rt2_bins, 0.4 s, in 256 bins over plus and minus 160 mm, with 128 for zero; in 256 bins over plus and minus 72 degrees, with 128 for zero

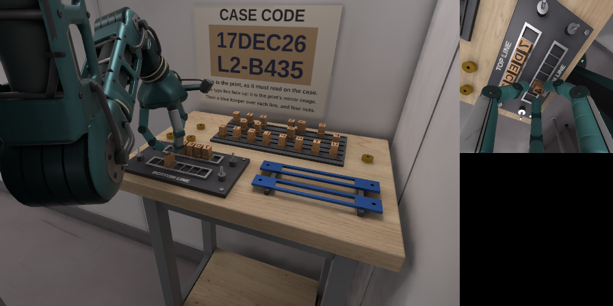R 289 166 70, 1 -7 -100, -94 -34 1, 29, tips 0 -23 152, 20 12 152, -20 11 152. Base. Camera 0 -308 354, 61 62 -50, 70 -71 -1

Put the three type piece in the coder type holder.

0 194 111 132 131 129 116 214 128 131 127 124 126 127 132 125 127 128 128 128
